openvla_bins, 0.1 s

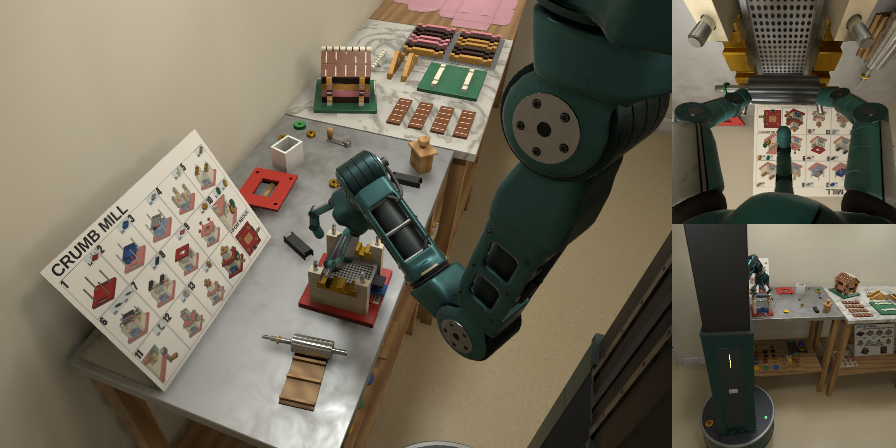R -11 32 975, -43 53 73, -71 30 -64, 65, tips 0 -50 152, 43 25 152, -20 11 147. Base. Camera 1700, 0 -72 -69

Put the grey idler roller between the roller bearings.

128 130 130 128 128 128 86 128 128 128 128 127 128 128 128 128 128 128 128
